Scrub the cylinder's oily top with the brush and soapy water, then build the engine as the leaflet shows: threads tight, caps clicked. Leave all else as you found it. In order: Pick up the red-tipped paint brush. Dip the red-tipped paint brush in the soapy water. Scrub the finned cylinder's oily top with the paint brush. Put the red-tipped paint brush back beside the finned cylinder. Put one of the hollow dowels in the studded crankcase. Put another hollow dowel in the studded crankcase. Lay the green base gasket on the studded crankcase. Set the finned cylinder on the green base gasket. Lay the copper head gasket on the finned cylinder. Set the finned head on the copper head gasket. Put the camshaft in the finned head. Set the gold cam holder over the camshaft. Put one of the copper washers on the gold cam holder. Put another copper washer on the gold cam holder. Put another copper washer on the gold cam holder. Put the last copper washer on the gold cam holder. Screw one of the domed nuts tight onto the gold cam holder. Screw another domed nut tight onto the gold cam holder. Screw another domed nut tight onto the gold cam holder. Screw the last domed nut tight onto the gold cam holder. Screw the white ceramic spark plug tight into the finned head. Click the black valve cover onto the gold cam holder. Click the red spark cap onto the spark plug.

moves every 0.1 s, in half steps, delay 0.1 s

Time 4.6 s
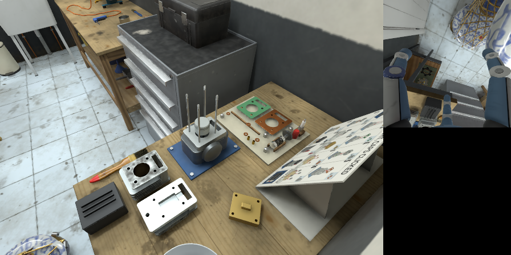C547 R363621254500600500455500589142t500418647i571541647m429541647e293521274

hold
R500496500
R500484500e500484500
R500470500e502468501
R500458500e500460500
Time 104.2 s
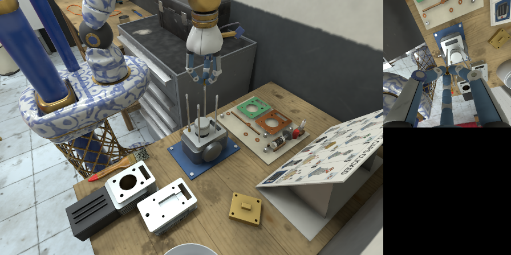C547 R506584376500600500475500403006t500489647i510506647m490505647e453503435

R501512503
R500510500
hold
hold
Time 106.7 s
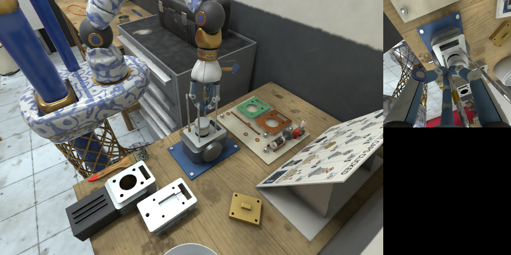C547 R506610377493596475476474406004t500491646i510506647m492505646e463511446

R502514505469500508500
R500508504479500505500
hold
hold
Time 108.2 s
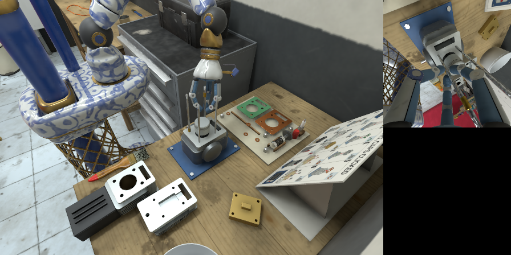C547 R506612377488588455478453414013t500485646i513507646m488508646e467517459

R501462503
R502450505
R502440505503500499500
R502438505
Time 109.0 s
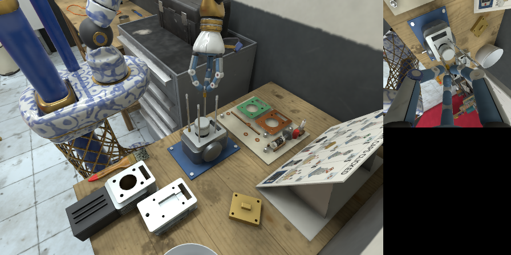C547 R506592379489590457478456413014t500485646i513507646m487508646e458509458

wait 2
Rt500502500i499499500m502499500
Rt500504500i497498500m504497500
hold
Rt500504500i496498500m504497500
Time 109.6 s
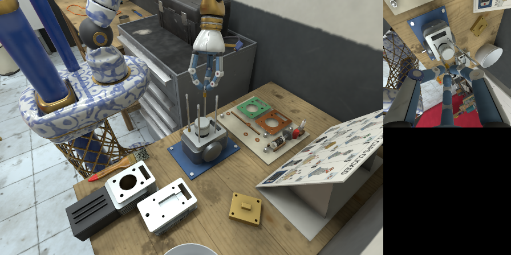C547 R506592379489590457478456413011t500487646i512507646m489507647e458509458

Rt500504500i496498500m504498500
Rm504498500
Rt500504500i496498500m504498500
Rt500504500i496498500
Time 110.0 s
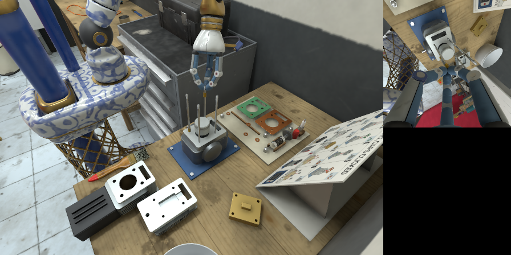C547 R506592379489590457478456413002t500492646i509504647m493504647e458509458

Rt500504500i495498500
Rt500504498i494497497m507496496
Rt500505497i493497496m508495496
hold
hold
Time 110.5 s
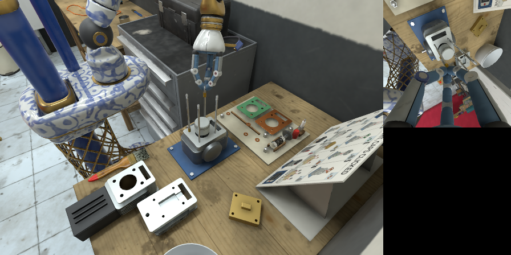C547 R506592379489590457478456413000t500493647i507503647m494503648e458509458

R500506496
R498512493
R498518495
R498520495
R500526496m507497497
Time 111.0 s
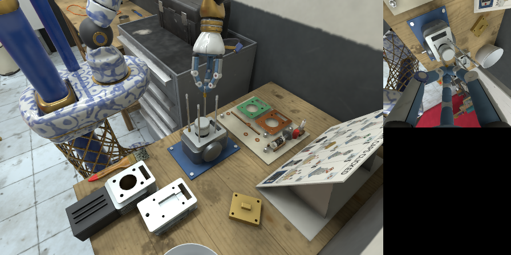C547 R506594379489590457478456413000t500492647i507503647m494503647e459509458

R500534496t500505498m506497497
R500546496
R498558495
R498570495t500504497
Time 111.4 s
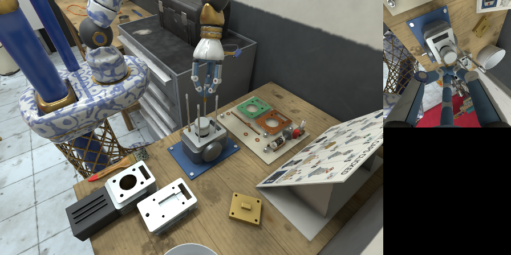C547 R506599379489590457478456413000t500492647i508503647m494503647e461511459

R498576495m506498497
R498578495
R498572495t500504498
R497556492
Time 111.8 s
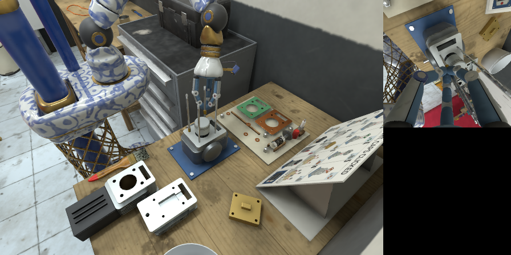C547 R507613379489590457478456413000t500492647i507503647m494503647e467517458

R495540492
R497528492m506499497
R498520495
R498516495
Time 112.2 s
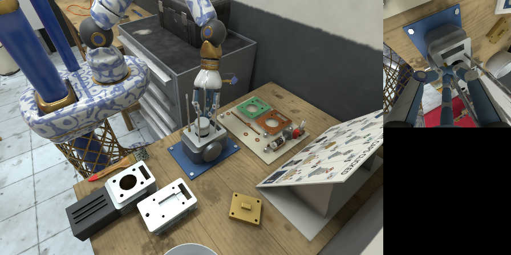C547 R506622378489590457478456413000t500491647i508501647m494502647e471520457

R498514495
R497512497
hold
hold
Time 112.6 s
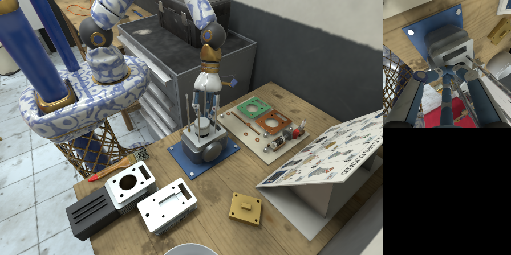C547 R506624378489590457478456413000t500491647i509501647m493503647e472521457

R499496502
R503486510
R505472519
R507460526t500504498
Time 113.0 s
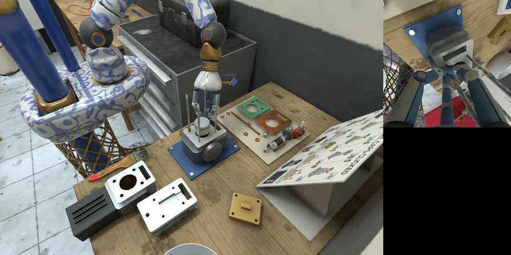C547 R506623379489590458478456413000t500492647i508502647m494503647e471521458

R508450531i495497497m504498497
R509448533
R508456529
R505470519t500503498
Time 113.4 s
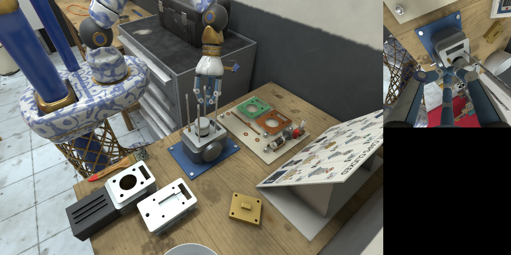C547 R508612386489590457478456413000t500492646i507503647m494504647e465516463

R503484510i495498497
hold
hold
hold
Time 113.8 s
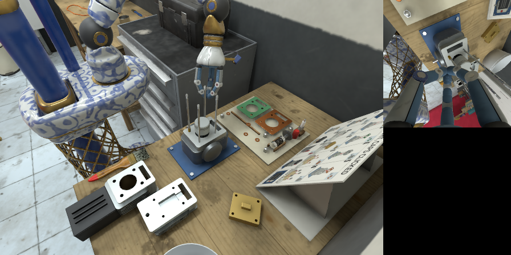C547 R509608389489590457478456413000t500492646i507503647m494504647e463515464

R517508517507490503500t500496502i501501501m499501501
R535518537513480505500t500468508i526515507m473516508
R554530555521470508500t500440505i554532504m444533504
R569538571527462508500t500434497i558535498m439535498
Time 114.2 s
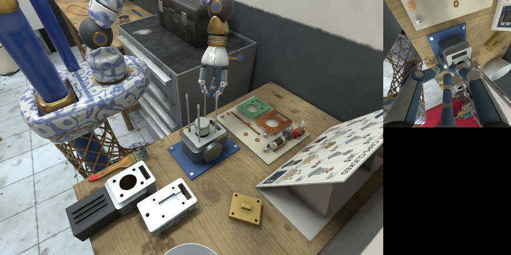C547 R514611394490592462488461408032t500473652i520510652m481512652e464515463

R578542581528456506500m458524492
R579544586528454506500m481510493
R580546586529452503500
R582550583530452501500t500499499
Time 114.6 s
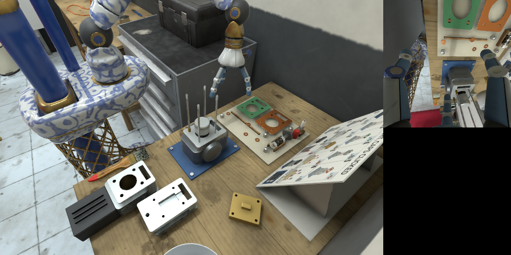C547 R531620413494598479522481404142t500418647i569540648m430541648e470519458

R577552579529454498500i501500499m500500499
R568552573525458497500t500501500
R550546553519470496500
R532536534512480496500
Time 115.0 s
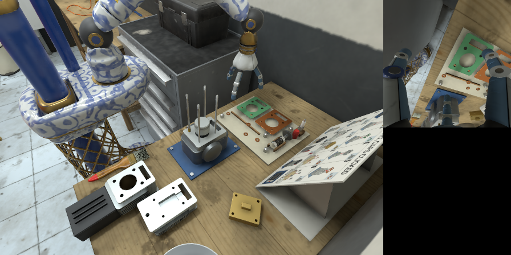C547 R547631430498600496552498414142t500418647i570540647m430541647e479528453

R515520516
hold
Rm500499500
R500500500
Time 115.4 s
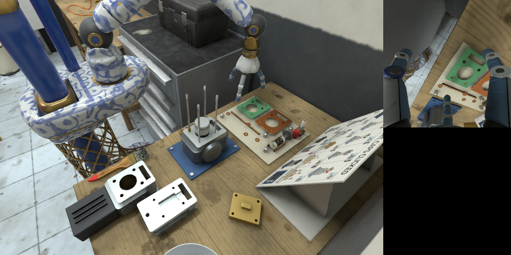C547 R550635433500600500557500418142t500419647i570540647m430541647e482532451

R500504500
R498522499
R497544501501500498500
R497552501
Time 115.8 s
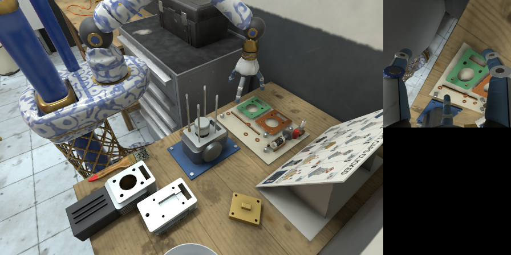C547 R549638433500600500557500418142t500419647i570540647m430540647e482533451

R498550499
R498538499
R500524500
R500510500
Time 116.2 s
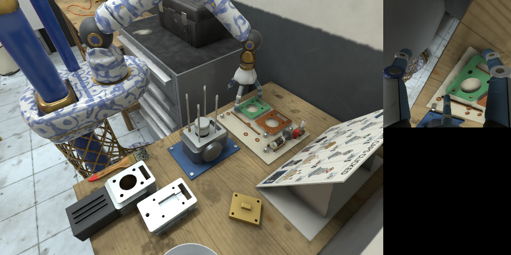C547 R549648433500600500557500418142t500419647i570540647m430540647e485538451

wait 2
R500500500
Rt500503500i498499500m503499500
Rt500508500i493496500m505498500
Rt500508500i496498500
Rt500503500m502499500
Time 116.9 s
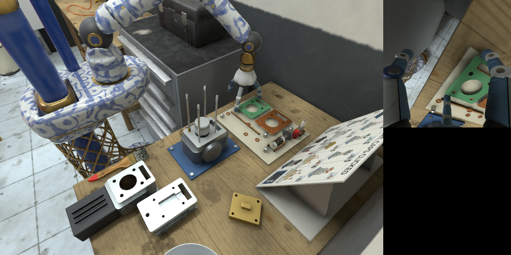C547 R549649433501600500557500418139t500422647i567539647m433539647e486539451

Rt500501499i501501500m500501500
Rt500501499
Rt500502499
Rt500500501i495497502m505497502
Rt500506502i487493503m513492503
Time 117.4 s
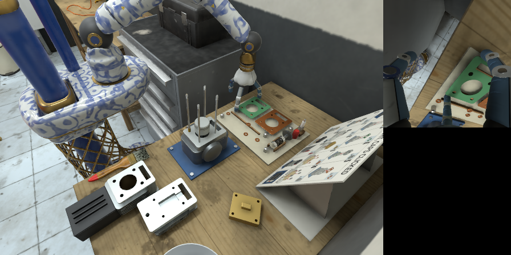C547 R549649433501600500557500418136t500428646i568539646m432539646e486539451

Rt500512503i479488504m521488504
Rt500515502i475487503m525487503
hold
hold
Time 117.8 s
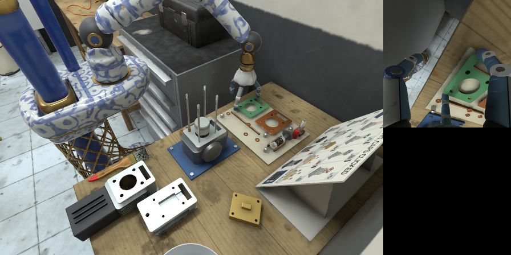C547 R549649433501600500557500418119t500441649i565530648m435531647e486539451

hold
hold
Rt500485497i498503499m502503499
Ri498504499m503504499
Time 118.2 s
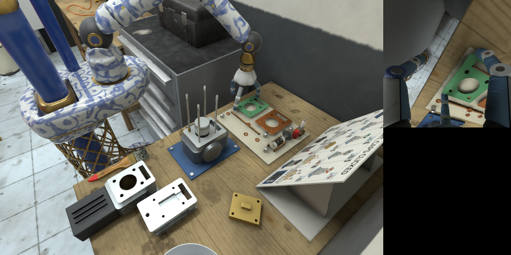C547 R549649433501600500557500418117t500443649i565529647m435530647e486539451

Ri497505499m504504499
Ri495505500m506504500
Rt500499500i493505500m507504500
Ri491504500m508504501
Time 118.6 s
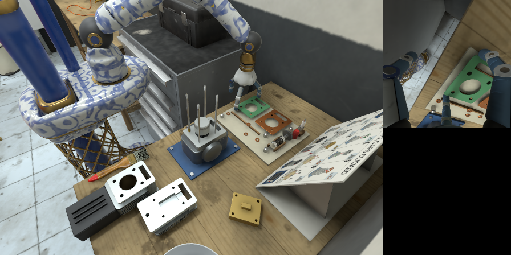C547 R549649433501600500557500418132t500429646i567535645m434536645e486539451

Ri490503501m509502501
Ri490501502m509500502
Ri489499502m510499502
Ri488497503m511498503
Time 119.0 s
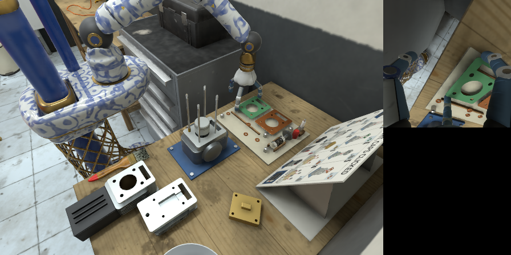C547 R549649433501600500557500418134t500429646i566540644m434539645e486539451

R500498500i487496503m512497503
R500486500i487495504m513496504
R500474500i486495504m514495504
R500468500i485495504m515495504
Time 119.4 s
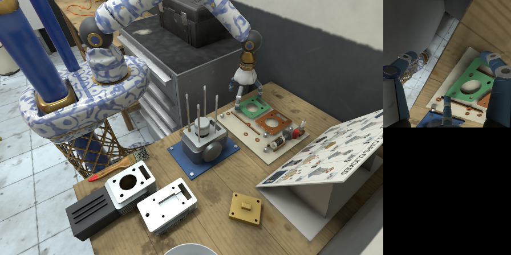C547 R549647433501600500557500418133t500429646i565538645m434538645e485538451

R498466499i485495503m516495503
R495456496i484495503
R491440490i483495503m517496503
R478422479498500499500i482496503m518496503
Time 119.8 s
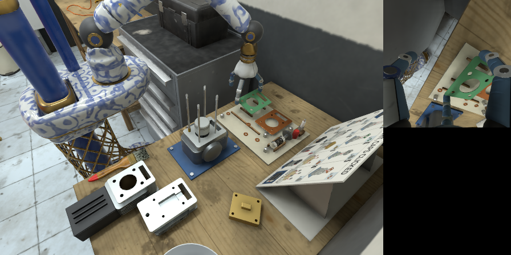C547 R548636432501600500557500418131t500429647i565536646m435536646e481531450

R463410467i481496503
R454408459496500499500m519496503
R451412454496500499500i480496503m520496503
R448414450494500498500i479496503e441442492
